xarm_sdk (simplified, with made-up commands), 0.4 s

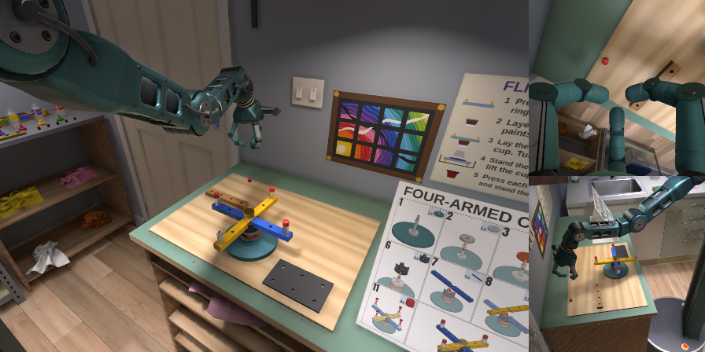R 587 369 161, -1 -1 -100, -91 -42 1, 22, tips 0 -19 136, 17 10 137, -17 10 137. Base. Camera 115 -361 547, 51 70 -50, 80 -59 -1
arm.set_servo_cartesian([587.0, 368.6, 160.6, 179.5, -0.2, -65.0])
arm.set_gripper_position(126)
arm.move_thumb(0.0, -18.8, 136.0)
arm.move_index(17.1, 9.9, 137.0)
arm.move_middle(-16.5, 9.5, 136.5)
base.move(0.0, 0.0, 0.0)

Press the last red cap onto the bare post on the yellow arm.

arm.set_servo_cartesian([595.4, 390.6, 163.0, 179.9, 0.1, -62.7])
arm.move_thumb(0.0, -18.6, 136.0)
arm.move_index(16.5, 9.5, 137.0)
arm.move_middle(-16.9, 9.2, 136.4)
